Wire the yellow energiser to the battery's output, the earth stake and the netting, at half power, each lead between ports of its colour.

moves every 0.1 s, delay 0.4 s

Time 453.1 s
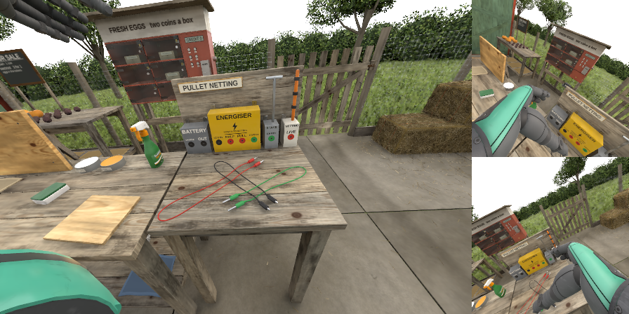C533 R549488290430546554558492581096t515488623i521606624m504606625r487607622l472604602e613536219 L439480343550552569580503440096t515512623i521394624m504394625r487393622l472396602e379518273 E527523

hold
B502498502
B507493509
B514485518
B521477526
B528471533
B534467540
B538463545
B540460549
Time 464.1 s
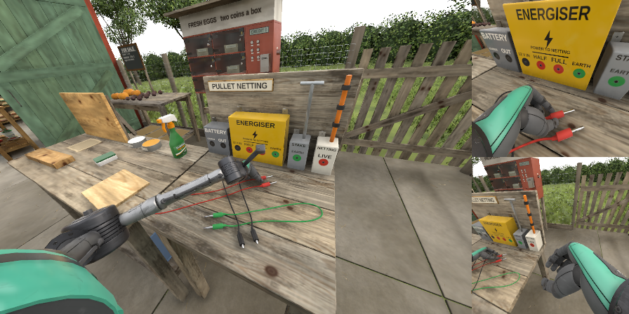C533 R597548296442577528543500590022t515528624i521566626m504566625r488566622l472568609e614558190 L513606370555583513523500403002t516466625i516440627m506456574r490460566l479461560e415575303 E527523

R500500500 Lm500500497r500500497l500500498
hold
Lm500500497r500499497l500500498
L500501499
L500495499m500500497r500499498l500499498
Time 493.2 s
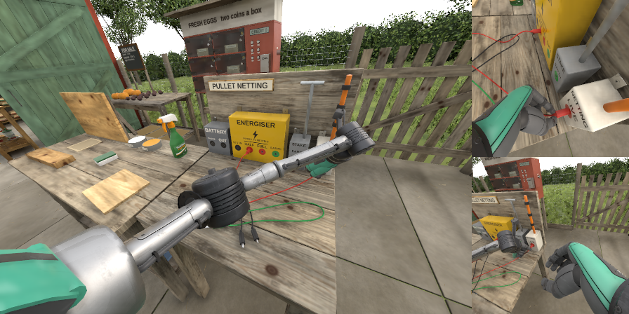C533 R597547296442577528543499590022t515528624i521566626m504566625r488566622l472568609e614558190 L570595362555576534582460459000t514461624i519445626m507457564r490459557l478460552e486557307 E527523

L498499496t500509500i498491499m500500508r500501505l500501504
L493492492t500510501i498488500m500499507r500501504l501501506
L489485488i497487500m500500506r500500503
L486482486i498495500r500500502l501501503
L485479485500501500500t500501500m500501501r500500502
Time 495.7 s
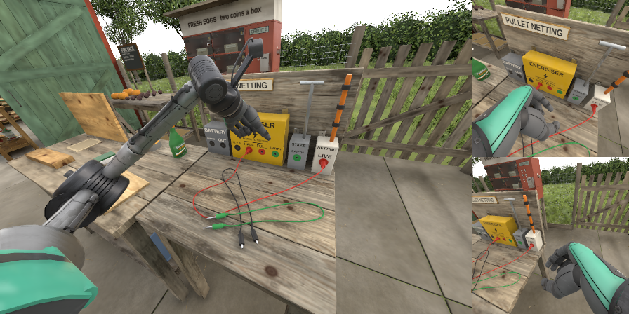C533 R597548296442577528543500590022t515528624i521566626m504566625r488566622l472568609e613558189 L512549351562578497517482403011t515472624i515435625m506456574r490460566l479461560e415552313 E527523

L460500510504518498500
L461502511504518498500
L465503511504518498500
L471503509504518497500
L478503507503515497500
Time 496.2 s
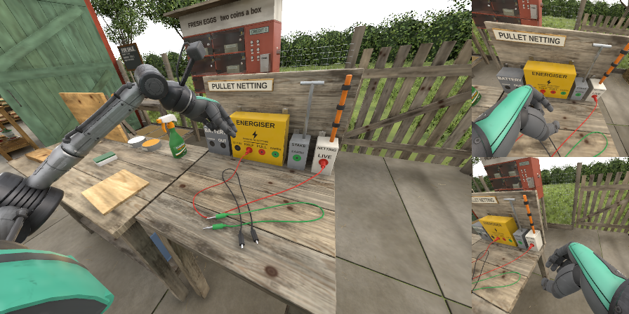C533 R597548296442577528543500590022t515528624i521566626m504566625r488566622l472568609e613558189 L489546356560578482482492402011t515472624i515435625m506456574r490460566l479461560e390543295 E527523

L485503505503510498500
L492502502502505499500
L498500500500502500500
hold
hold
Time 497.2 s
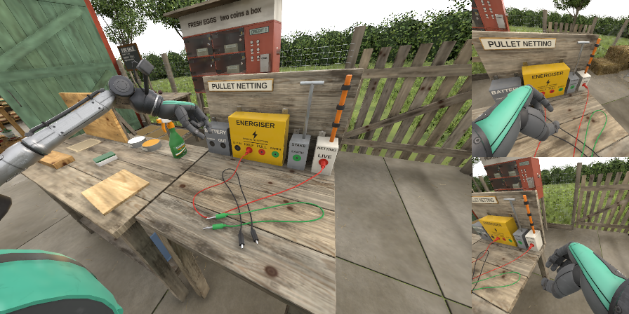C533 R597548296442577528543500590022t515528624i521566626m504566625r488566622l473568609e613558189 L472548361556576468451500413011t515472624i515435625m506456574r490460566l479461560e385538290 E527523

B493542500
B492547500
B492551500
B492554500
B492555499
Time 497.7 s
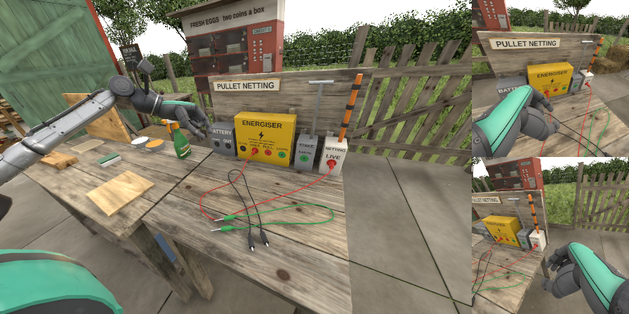C533 R597548296442577528543500590022t515528624i521566626m504566625r488566622l472568609e611558190 L472548361556577468451500413011t515472624i515435625m506456574r490460566l479461560e383538291 E527523

B492553499
B492548500
L501499499 B493543500
B494536500
B496527500
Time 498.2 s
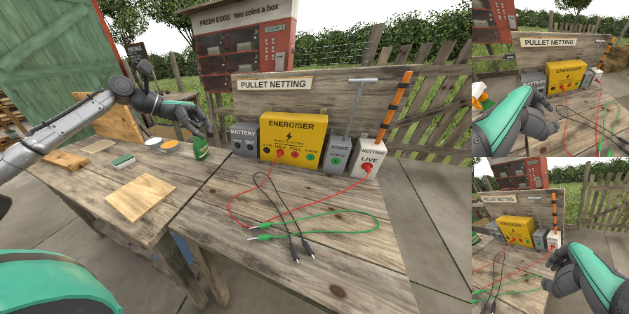C533 R597548296442577528543500590022t515528624i521566626m504566625r488566622l472568609e611558190 L472548361556576468451500413011t515472624i515435625m506456574r490460566l479461560e383538291 E527523

B497517500
B499508500
hold
hold
hold
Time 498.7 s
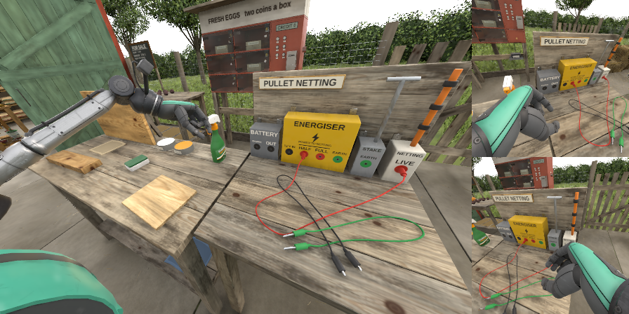C533 R597548296442577528543500590022t515528624i521566626m504566625r488566622l473568609e614558189 L472548361556576468451500413011t515472624i515435625m506456574r490460566l479461560e386538290 E527523

hold
hold
hold
hold
E499500
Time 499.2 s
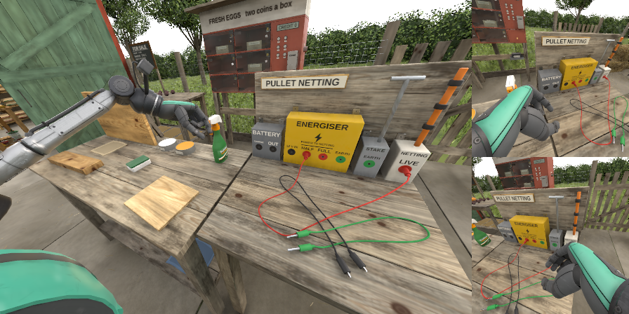C533 R597548296442577528543500590022t515528624i521566626m504566625r488566622l472568609e613558189 L471548361556577468451500413011t515472624i515435625m506456574r490460566l479461560e385538290 E527523

E483505
E455514
E422524
E400530
E397531
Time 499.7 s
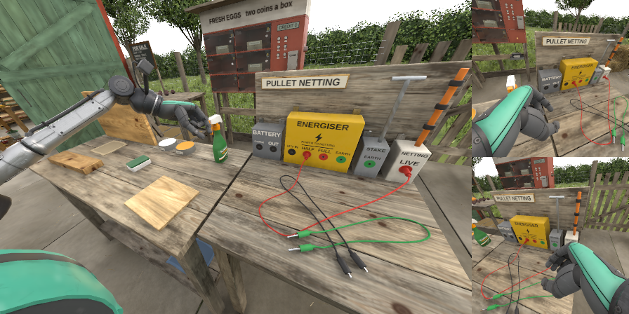C533 R597548297442577528543500590022t515528624i521566626m504566625r488566622l472568609e613558190 L471548361556576469451500413011t515472624i515435625m506456574r490460566l479461560e385538290 E527523

E416525
hold
hold
hold
hold
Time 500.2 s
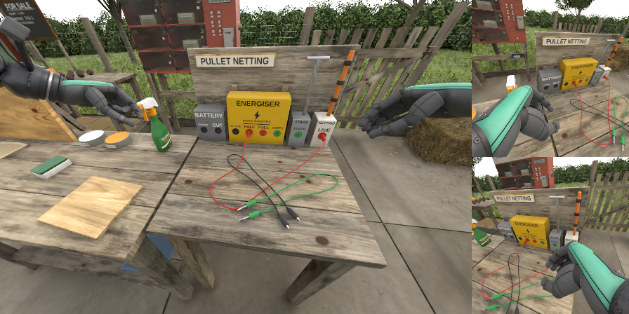C541 R565545329436577505507500600022t515528624i521566626m504566625r488566622l472568609e619555235 L425546344564576491486500401011t515472624i515435625m506456574r490460566l479461560e370535247 E505529

hold
hold
hold
Ri500501500
Rt500494502i500508502m500495497r500498499
Rt500481502i498522502m501482482r501485490l502491497
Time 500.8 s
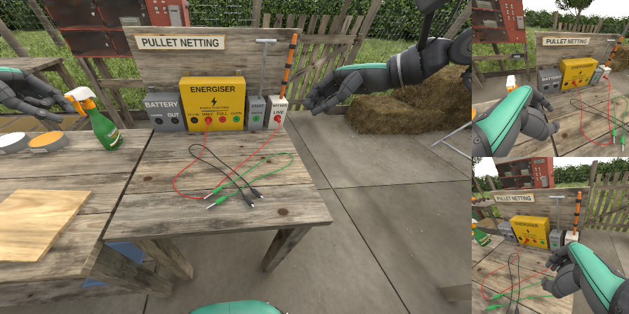C544 R547544340436577494490500600022t515528624i521566626m504566625r488566622l472568609e617554256 L406545331564576502503500400011t515472624i515435625m506456574r490460566l479461560e369535225 E495532

Rt500469500i495532499m502478464r502477472l506476484
Rt500467497i494530496m501486458r502478454l507471466
Ri496518496m501497474r502490458l504481459
Rm501499488r501498479l500494471
Rm500500495r500500495l500501487
Rm500500495r500500498l500502495
Rr500501496l500501496
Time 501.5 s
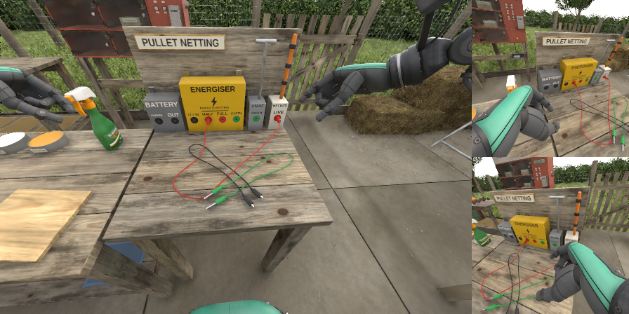C544 R547544340436577494490500600063t515494624i516602625m506543583r490539582l479539583e617554256 L406545331564576502503500400011t515472624i515435625m506456574r490460566l479461560e369535225 E495532

Rr500500498l500500498
Rr500500498l500500499
hold
hold
hold
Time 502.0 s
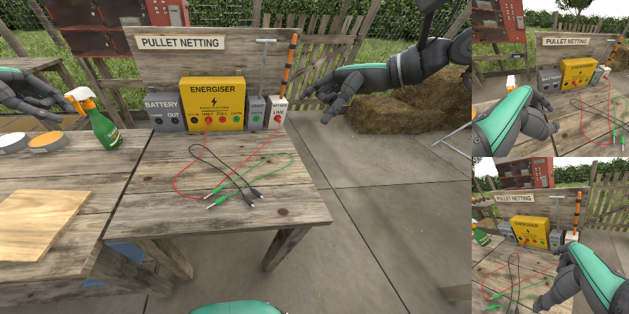C544 R547544340436577494490500600071t515488623i515605624m506543574r490540567l479539560e617554256 L406545331564576502503500400011t515472624i515435625m506456574r490460566l479461560e369535225 E495532

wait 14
R492504498500498499500t500508502i500491502
R482508495500495499500t500514502i500486502
R473513493500493498500t500515501i500484501
R468516492501491497500t500511500i500488500
R462519490501490497500t500509500i500489500
R458522489501490497500t500511500i500488500
R457525488501490497500t500511500i500489500
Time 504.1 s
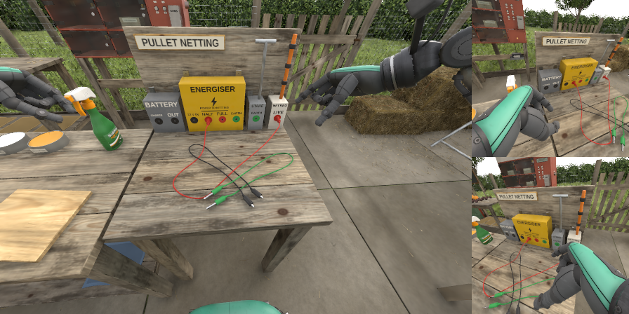C544 R542547338437577491485500599055t515498625i515594626m506543574r490540566l479539560e615556259 L406545331564576502503500400011t515472624i515435625m506456574r490460566l479461560e369535225 E495532

R457526488501489498500t500509500i500488500
R458527488501489498500t500509500i500489500
R459528489501490497500t500509500i500494500
R461530489502490497500
R462533489502490498500t501512497i502485496m500500499r500501499l500500499
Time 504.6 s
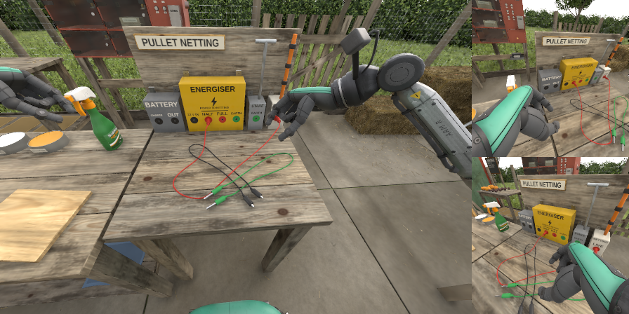C544 R521559333445581481467500595029t515515625i515575626m506543574r490540566l479539560e607563267 L406545331564576502503500400011t515472624i515435625m506456574r490460566l479461560e369535225 E495532

R465536489501490498500t500502500i500498500m500501500r500501500l501500500
R469538490501490498500t500505499i500496499e480518503
R476537491502490498500t501516496i502488496m500500498r500500498l500501498e483517500
R483534493502491498500t500500501i499503500m500500501r499500500l499500500
R490525495502492498500r500500501l500500501
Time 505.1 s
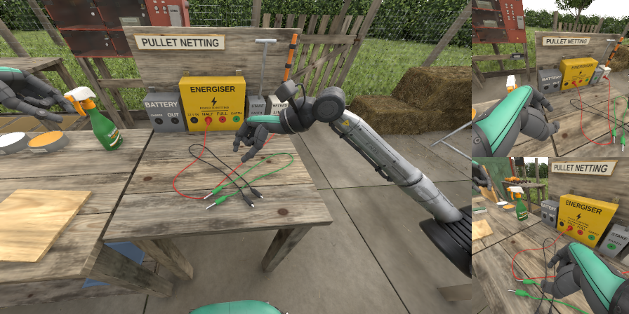C544 R500576327453584472449500586008t515529624i516560624m506543574r490540565l478539559e596571273 L406545331564576502503500400011t515472624i515435625m506456574r490460566l479461560e369535225 E495532

R495515497502494499500t499491502i498511503l500500501
R498507498
hold
R500500500
hold
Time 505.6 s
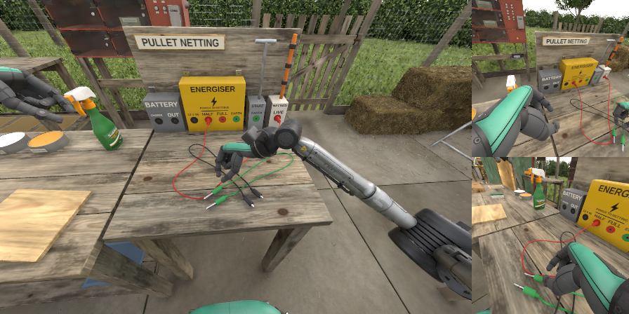C544 R490593323461586467435500576008t515530625i515563625m506544575r490540566l479539560e590577273 L406545331564576502503500400011t515472624i515435625m506456574r490460566l479461560e369534225 E495532

R501501500
R508508503
R515515507500500499500
R512517506
R505516502
R500513499
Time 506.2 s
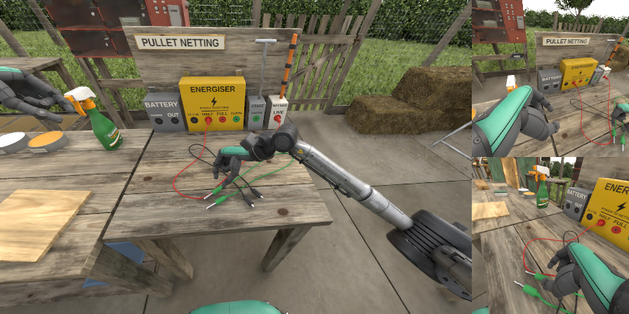C544 R490594323462587467434500576011t515529624i515565625m506544575r490540566l478539560e590577272 L406545331564576502503500400011t515472624i515435625m506456574r490460566l479461560e369535225 E495532

R499509500
R500505500
hold
hold
R495503499
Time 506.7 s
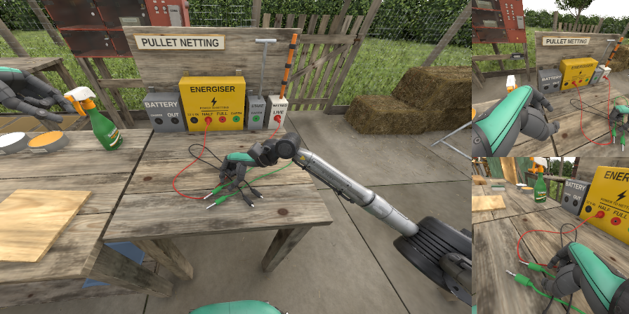C544 R494602325462587468435500576011t515528624i515565625m506544575r490540566l478539560e592578270 L406545331564576502503500400011t515472624i515435625m506456574r490460566l479461560e369534225 E495532

R490501497i499501500
R486500493
R486501490 Li501500500
R489502491
R494503493i499502500 Li499500500
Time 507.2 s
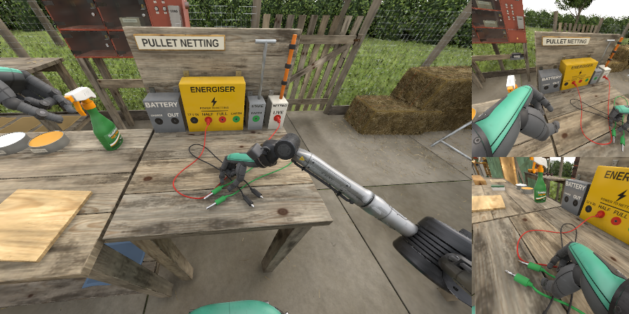C544 R493602325463587468435500576011t516528624i515564625m506544575r490540566l478539560e591579271 L406545331564576502503500400011t515472624i515435625m506456574r490460566l479461560e369535225 E495532

R496503495 Li499500500
Rt499499501
R498503498
Rt499498501
hold
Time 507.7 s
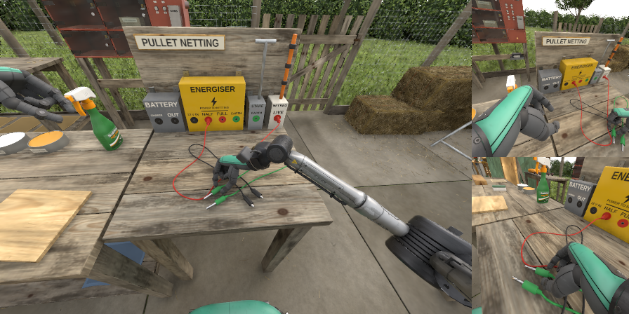C544 R489602322463587468435500576010t515529624i515565625m506544575r490540566l478539560e589580271 L406545331564576502503500400011t515472624i515435625m506456574r490460566l479461560e369535225 E495532

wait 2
Rt499500500
Rt499505500i500496500
Rt500505500
Rt500506500i501495500
Rt499506499i500495500
Rt499506499i501496500
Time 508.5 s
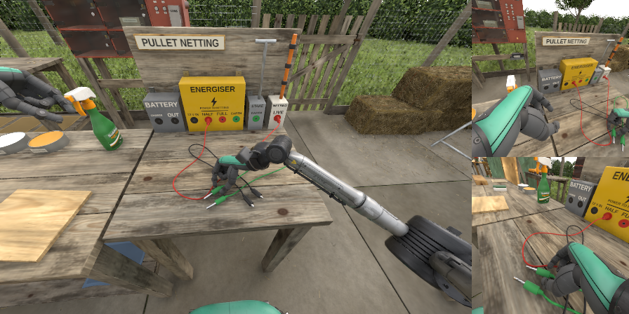C544 R488602322463587468435500576011t515529625i515566625m506544575r490540566l478539560e589580271 L406545331564576502503500400011t515472624i515435625m506456574r490460566l479461560e369535225 E495532

Rt499504499i500499500
Rt499508498i501494498m500500499r500500499
Rt500514496i502488496m500500497r500500497l501500498
Rt501520493i503482493
Rm500500497r500500497l501500497
